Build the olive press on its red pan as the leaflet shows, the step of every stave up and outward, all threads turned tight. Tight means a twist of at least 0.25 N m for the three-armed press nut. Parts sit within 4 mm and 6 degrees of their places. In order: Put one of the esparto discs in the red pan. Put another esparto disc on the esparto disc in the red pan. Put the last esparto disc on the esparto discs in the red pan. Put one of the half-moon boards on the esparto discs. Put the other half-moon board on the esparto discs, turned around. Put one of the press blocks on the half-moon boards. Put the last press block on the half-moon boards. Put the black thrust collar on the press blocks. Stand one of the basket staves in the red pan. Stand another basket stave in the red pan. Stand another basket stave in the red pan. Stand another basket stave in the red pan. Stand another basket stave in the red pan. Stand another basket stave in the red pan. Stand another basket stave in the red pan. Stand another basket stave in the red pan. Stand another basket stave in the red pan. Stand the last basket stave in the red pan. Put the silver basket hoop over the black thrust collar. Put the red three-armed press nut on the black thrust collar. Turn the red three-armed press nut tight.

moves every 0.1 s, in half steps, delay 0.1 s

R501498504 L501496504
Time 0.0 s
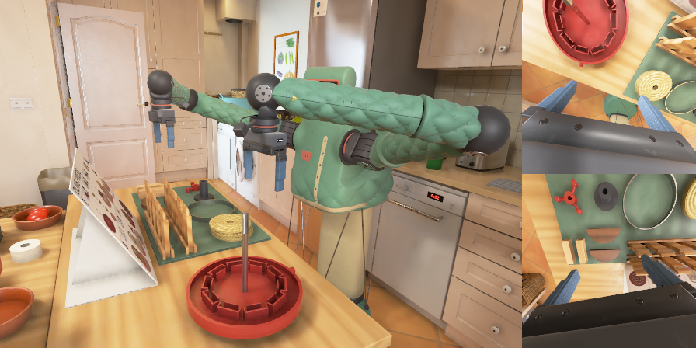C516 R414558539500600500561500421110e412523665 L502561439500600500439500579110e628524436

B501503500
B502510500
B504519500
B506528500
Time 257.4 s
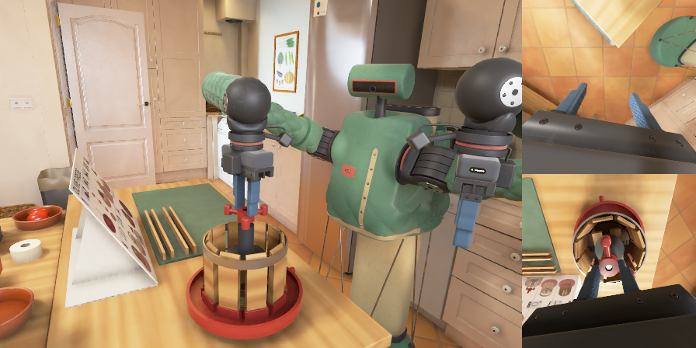C516 R493565401500600500562501422033e470508527 L579556364500600500553500585076e697543377

R501500504500522500500e510502483
R501500504500544500500
R501500504500572500500
R501500504500596500500e523482484
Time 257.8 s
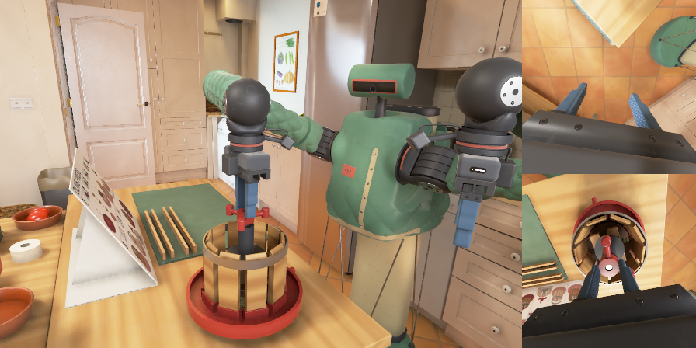C516 R493565401500600500533500405033e472505527 L579556364500600500553500585076e697543377

R503500503500604500500
R503500503500608500500e527476485
R503500503500606500500
R503500503500598500500
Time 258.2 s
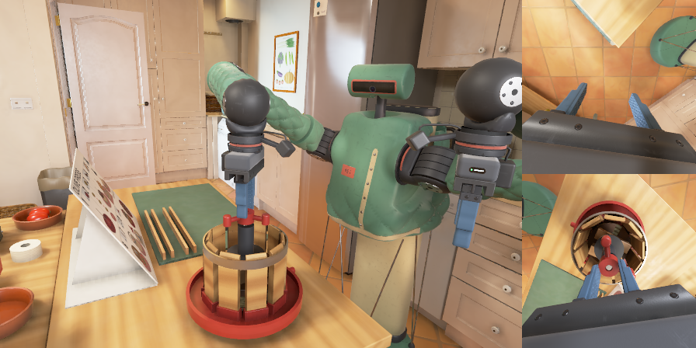C516 R493565401500600500455500411033e476497528 L579556364500600500553500585076e697544377

R503500503500574500500e523486482
R503500503500550500500
R503500503500524502500
hold
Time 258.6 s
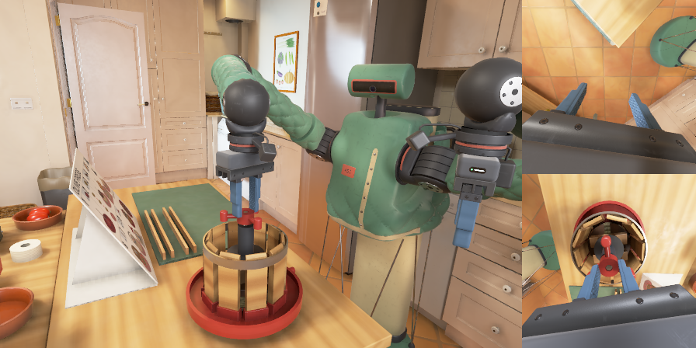C516 R493565401500600500423500436033e480493528 L579556364500600500553500585076e697543377

R503500503500502500500
hold
hold
R503500503500498500513
hold
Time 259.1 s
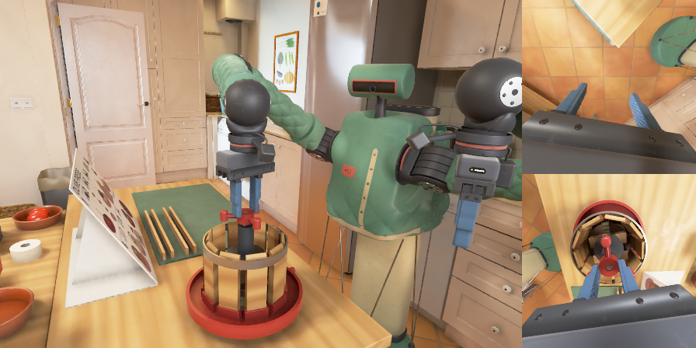C516 R493565401500600501423500436033e480493527 L579556364500600500553500585076e697543377

hold
R503498503
R501492504
R501484504
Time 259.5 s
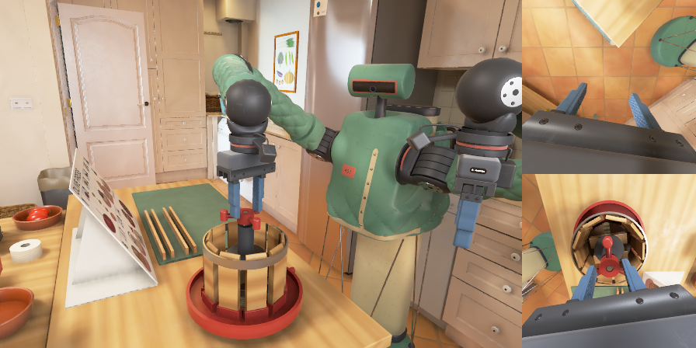C516 R493565401500600501423500436046e480493527 L579556364500600500553500585076e697543377

R499478504500502500500
R501478504
R501486504
hold
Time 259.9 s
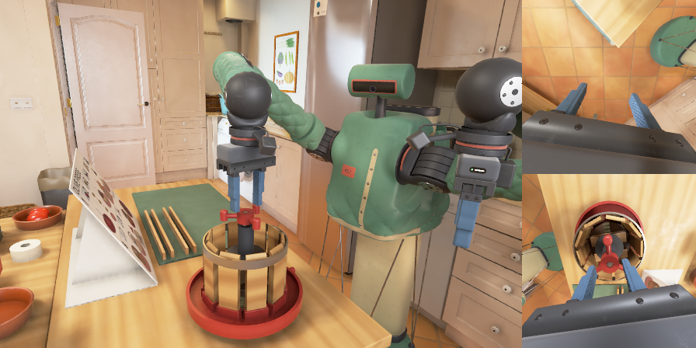C516 R493561402500600501423500437046e481491528 L579556364500600500553500585076e697543377

hold
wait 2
R500496508500502500460
R495496514500504500460
R487498524498508500460
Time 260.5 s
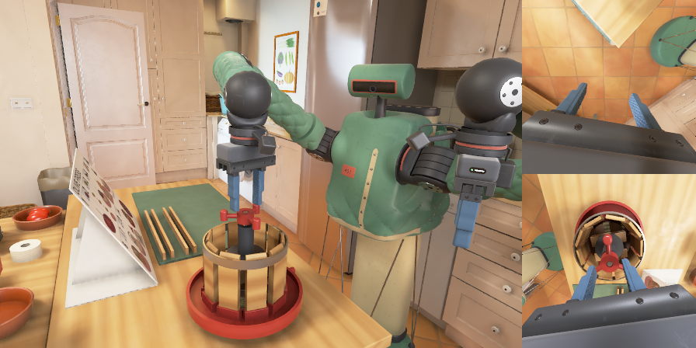C516 R493561402500600501422501438045e480491529 L579556364500600500553500585076e697543377

R483498531498512500464
R480500536500516500500
R482504535500514500500e492502510
R486514528500510500500e493506504
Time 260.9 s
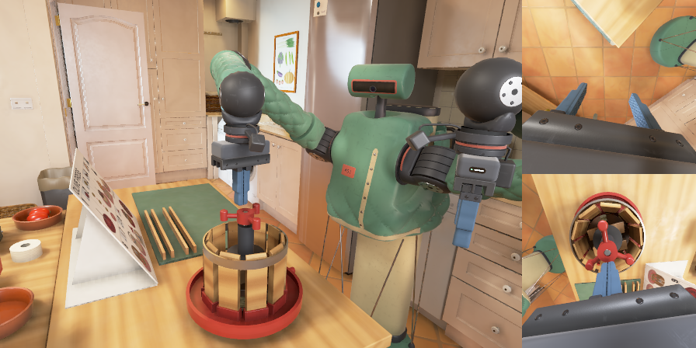C516 R489562408500600501416500445000e477489535 L579556364500600500553500585076e697543377

R492522518498506500500e492514494
R496524511
R501516506
R515506511
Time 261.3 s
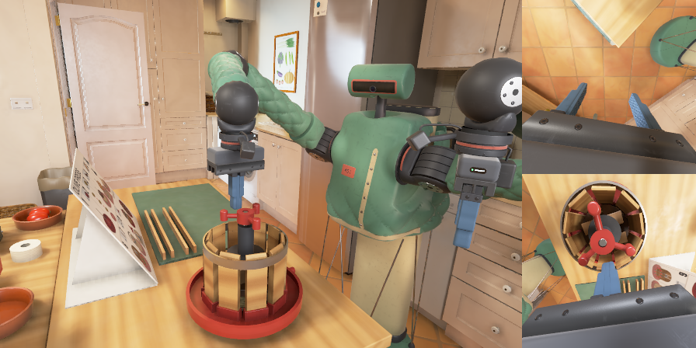C516 R487567411499600500414499449000e476490537 L579556364500600500553500585076e697543377

R533498517 L501496504
R555494507
R571496489
R568500457e537512430
